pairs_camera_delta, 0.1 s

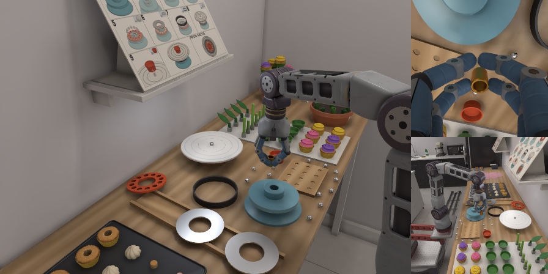R 204 70 1011, 2 88 47, -98 -8 18, 1, tips 18 -10 143, 18 6 142, -18 17 146, -18 -17 146. Camera 652, -2 -88 -47

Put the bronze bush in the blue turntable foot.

position x=-6 y=+15 z=-49 rotation rx=-0.3 ry=+7.5 rz=+4.0 grip=-1 thumb thumb_x=+0 thumb_y=+1 thumb_z=+0 index index_x=+0 index_y=+0 index_z=+0 middle middle_x=+0 middle_y=-12 middle_z=-4 ring ring_x=+0 ring_y=+12 ring_z=-4
